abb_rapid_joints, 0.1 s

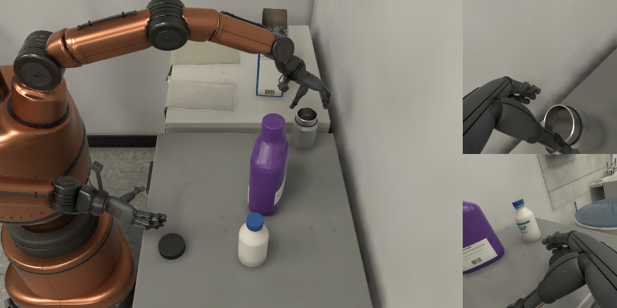R joints -15 108 45 82 -30 -21 15, 254 433 95, -53 76 -37, 82 57 0, 81, tips 13 -16 100, 18 95 101, 3 96 102, -10 96 99. L joints 91 47 -18 53 40 28 -30, -40 860 168, 2 0 -100, 4 -100 0, 81, tips 13 9 104, 18 -88 105, 3 -88 105, -11 -88 102. Torso joints 234. Camera 953 621 1033, -68 1 -73, 1 100 1
T_ROB_R: MoveAbsJ [-14.7,108.1,44.9,82.0,-30.1,-21.4,15.2], vmax, fine, tool0;
T_ROB_R: g_MoveTo 80.6;
T_ROB_R: Set_thumb [13.0,-16.1,99.9];
T_ROB_R: Set_index [17.5,94.7,100.8];
T_ROB_R: Set_middle [3.5,95.6,102.1];
T_ROB_R: Set_ring [-10.3,96.3,99.0];
T_ROB_L: MoveAbsJ [90.6,47.0,-17.8,53.4,40.3,27.6,-30.4], vmax, fine, tool0;
T_ROB_L: g_MoveTo 80.6;
T_ROB_L: Set_thumb [12.7,8.9,103.7];
T_ROB_L: Set_index [17.6,-87.5,104.8];
T_ROB_L: Set_middle [3.2,-87.8,105.5];
T_ROB_L: Set_ring [-10.8,-88.5,102.4];
Set_torso [234.2];

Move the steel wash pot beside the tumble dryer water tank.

T_ROB_R: MoveAbsJ [-14.7,108.0,44.8,82.0,-30.0,-21.4,15.2], vmax, fine, tool0;
T_ROB_R: Set_thumb [12.9,-16.3,99.8];
T_ROB_R: Set_index [17.4,94.8,100.7];
T_ROB_R: Set_middle [3.5,95.7,101.9];
T_ROB_R: Set_ring [-10.4,96.2,98.6];
T_ROB_L: MoveAbsJ [91.0,47.1,-17.6,53.3,40.4,27.9,-30.8], vmax, fine, tool0;
T_ROB_L: Set_thumb [12.7,9.0,104.0];
T_ROB_L: Set_index [17.5,-86.9,104.8];
T_ROB_L: Set_middle [3.2,-88.0,105.4];
